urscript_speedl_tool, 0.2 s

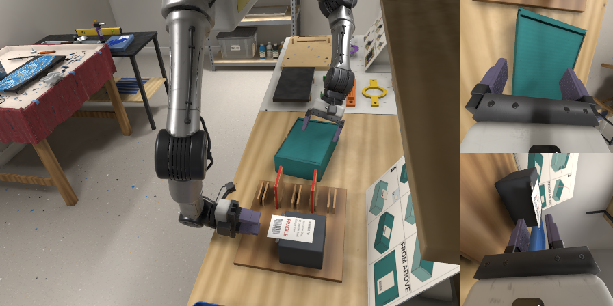R -26 747 653, 96 9 -27, 8 -100 -3, 32. L 209 711 986, -37 88 -29, -87 -22 44, 94. Base. Camera 1688, -8 61 79, 99 12 0

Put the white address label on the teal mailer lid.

speedl(in_tool([0.003, 0.003, 0.009, 0.00, 0.00, 0.00]), a=5) # right
rq_move(168) # right
speedl(in_tool([0.000, 0.000, 0.000, 0.00, 0.00, 0.00]), a=5) # left
rq_move(0) # left
set_base([0.000, 0.000, 0.00])
